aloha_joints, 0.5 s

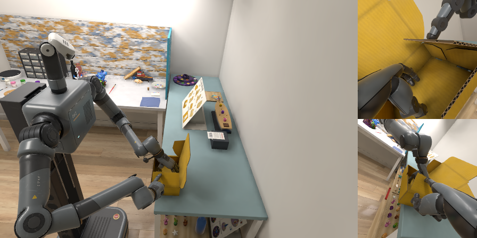R joints 19 63 -40 115 88 -42 -40, 486 -150 933, 6 18 -98, 32 93 19, 6, tips 39 71 101, 34 148 89, 6 41 64, -13 37 59. L joints 17 24 -50 100 1 -65 49, 529 37 878, 0 -1 -100, -98 20 -1, 58, tips 15 -10 123, 27 -85 125, 6 -83 124, -16 -87 121. Torso joints 774. Base. Camera 576 -792 1838, -1 83 -56, 100 5 7
[0.293, 0.425, -0.878, 1.752, 0.023, -1.127, 0.854, 0.61, 0.015, -0.010, 0.123, 0.027, -0.085, 0.125, 0.006, -0.083, 0.124, -0.016, -0.087, 0.121, 0.327, 1.104, -0.706, 2.003, 1.527, -0.734, -0.695, 0.07, 0.039, 0.071, 0.101, 0.034, 0.148, 0.089, 0.006, 0.041, 0.064, -0.013, 0.037, 0.059, 0.774, 0.000, 0.000, 0.000]

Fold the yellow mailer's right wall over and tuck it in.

[0.284, 0.425, -0.883, 1.730, 0.015, -1.101, 0.861, 0.64, 0.016, -0.008, 0.123, 0.027, -0.085, 0.125, 0.006, -0.086, 0.125, -0.016, -0.087, 0.121, 0.199, 1.210, -0.604, 2.027, 1.620, -0.652, -0.744, 0.00, 0.039, 0.072, 0.100, 0.032, 0.136, 0.104, 0.006, 0.040, 0.065, -0.013, 0.037, 0.059, 0.773, 0.000, 0.000, 0.000]
